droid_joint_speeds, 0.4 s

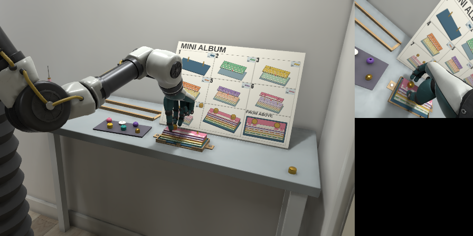R joints 14 19 94 27 -71 -14, 511 -323 46, 0 -2 -100, 97 25 -1, 32, tips 15 23 124, 24 70 125, 6 70 125, -10 40 66, -22 39 59. Torso joints 416. Base. Camera -158 -829 390, 75 56 -36, 61 -79 4

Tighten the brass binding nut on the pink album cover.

[0.63, 0.13, -0.85, 0.98, -0.81, -2.09, 0.67, 0.000, 0.000, 0.000, 0.000, 0.000, 0.000, 0.000, 0.000, 0.000, 0.000, 0.000, 0.000, 0.000, 0.000, 0.000, 0.000, 0.000, 0.000, 0.000]
